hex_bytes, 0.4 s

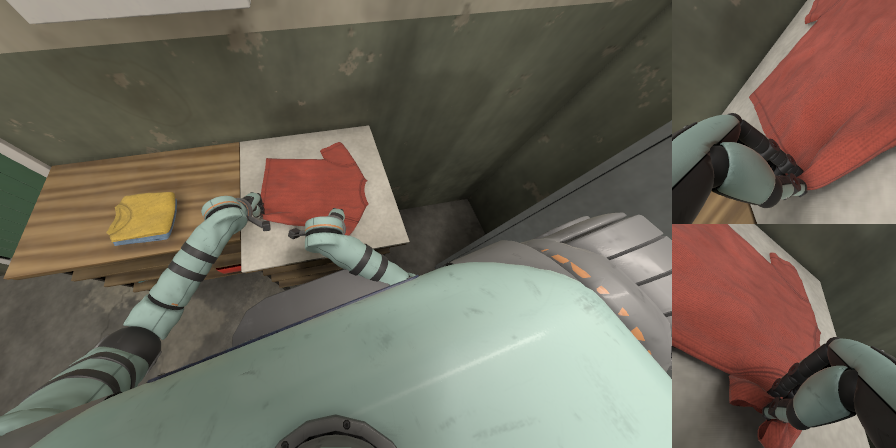R 3 600 264, 0 100 -1, 35 1 94, 0, tips 12 33 105, 18 43 106, 3 41 105. L -223 611 320, 0 100 2, 0 2 -100, 0, tips 13 -32 105, 18 -43 105, 4 -40 104. Base. Head -20 63. Camera 634, 1 91 42, 100 -1 0

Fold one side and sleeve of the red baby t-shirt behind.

82485C73684C80078BFFF8008008008008008008008008007FE7D878D7D6800801FF4800800800800800800800800800800800800800800
